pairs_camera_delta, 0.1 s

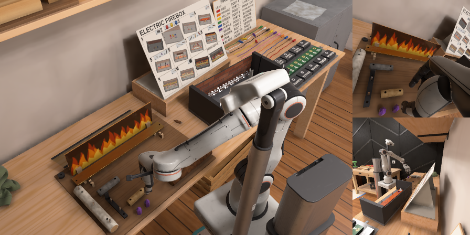R -119 251 1298, -14 74 66, -27 -67 70, 25, tips 21 34 177, 22 99 178, 9 62 105, -14 57 93, -31 56 84. Base. Camera 1199, 0 -73 -68

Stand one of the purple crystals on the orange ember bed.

position x=+1 y=+38 z=+7 rotation rx=-1.4 ry=+0.4 rz=+0.3 grip=-1 thumb thumb_x=+0 thumb_y=+0 thumb_z=+0 index index_x=-1 index_y=+0 index_z=+0 middle middle_x=+0 middle_y=+0 middle_z=+0 ring ring_x=+0 ring_y=+0 ring_z=+0 little little_x=+1 little_y=+0 little_z=+0 | base forward=+0 left=+0 turn_left=+0.0
